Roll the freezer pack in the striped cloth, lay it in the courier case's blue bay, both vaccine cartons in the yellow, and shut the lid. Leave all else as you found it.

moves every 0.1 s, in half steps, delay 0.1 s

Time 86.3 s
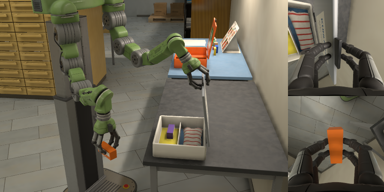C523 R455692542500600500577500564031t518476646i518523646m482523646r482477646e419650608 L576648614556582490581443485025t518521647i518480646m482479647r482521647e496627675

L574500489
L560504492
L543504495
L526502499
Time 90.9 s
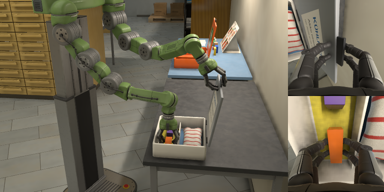C523 R527727604500600500599500485034t518475646i518524646m482524646r482475647e454648626 L592649611556582489581443485025t518520647i518479647m482480647r482521647e504618672

Rt500497500i500502500
Ri500503500m500503500
Rm500504500
R496496499t500497500i500504500m500505500 Li500502499
hold
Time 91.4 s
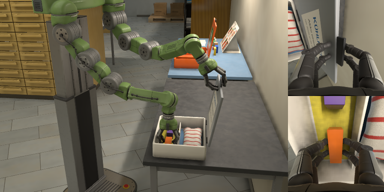C523 R527727604500600500599500485035t518474646i518525646m482524646r482473647e454648626 L592649611556582489581443485025t518520646i518479647m482480647r482521647e504618672

Ri500505500m500506500
Rt500496499
Rm500506501
Ri500505501 Lt501500501
R496476501t500495500i500506501m500507501
R496436501m500507501
R488406498t500494501i500507501m500508501r500494500 Lt500499500
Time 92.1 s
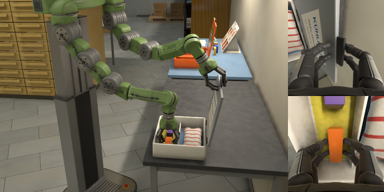C523 R527725604499600500599501485041t518471645i518528646m482528646r482473647e454648626 L592649611556582489581443485025t519521647i518479646m482480647r482521647e504618672

R475400493t500492501i500509500m500508500r500489500
R451420486t500494501i500507500 Lt500499499
R426448476 Li500502500
R407474470t500499500
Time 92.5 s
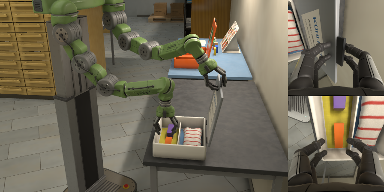C523 R522706603501600500599499485058t518463647i518537647m482537647r482465647e448651627 L592649611556582489581443485025t519520647i518480646m482480647r482521647e504618672

R398484465
R396490464 Lt499499500
R397490467 Li500502500
R399490467
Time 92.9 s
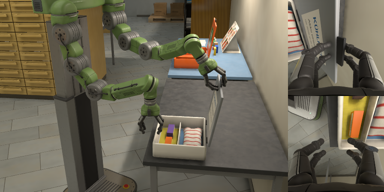C523 R499702595501600500599499485060t518462647i518538647m482538646r482462647e429659628 L592649611556582490581443485025t518521647i518480646m482480647r482521647e504618672

R399490467
R397492467
R397492467
R397490467
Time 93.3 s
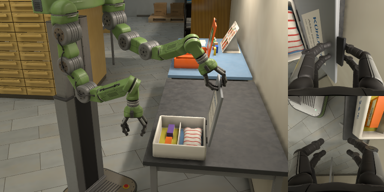C523 R478700588501600500599499485060t518462647i518538647m482538646r482462647e416661630 L592649611556582489581443485025t518521647i518480647m482480647r482521647e504618672

R397490467e453490518
R397490467e457484521 Lt501499499
R397490467e463480521 Li500501500
R420494476e476484517
